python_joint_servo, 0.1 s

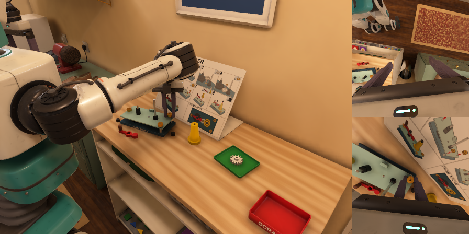R joints 98 25 -115 70 -75 73 21, 565 -184 903, -1 0 -100, 35 -94 0, 23. L joints -12 118 30 110 121 -94 32, 362 369 1133, 0 0 -100, 0 100 0, 128. Torso joints 387. Base. Camera -193 -625 1454, 74 40 -54, 46 -89 -3
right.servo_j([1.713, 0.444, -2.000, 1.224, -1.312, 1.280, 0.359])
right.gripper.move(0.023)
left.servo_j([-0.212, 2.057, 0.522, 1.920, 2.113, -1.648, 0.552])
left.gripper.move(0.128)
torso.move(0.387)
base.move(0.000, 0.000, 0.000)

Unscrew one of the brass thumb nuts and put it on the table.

right.servo_j([1.707, 0.449, -1.982, 1.227, -1.327, 1.286, -0.142])
right.gripper.move(0.000)
left.servo_j([-0.212, 2.060, 0.523, 1.917, 2.115, -1.649, 0.551])
torso.move(0.386)
